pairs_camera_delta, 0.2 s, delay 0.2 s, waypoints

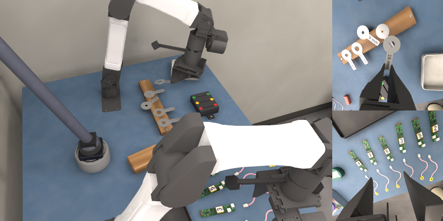R 216 226 644, -1 68 73, -13 -72 68, 75. L 26 -111 1035, -20 78 59, 35 -50 79, 14. Camera 740, 0 -70 -71

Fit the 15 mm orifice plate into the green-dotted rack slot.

L: position x=+19 y=-8 z=-21 rotation rx=-17.2 ry=+14.1 rz=-1.4 grip=-10
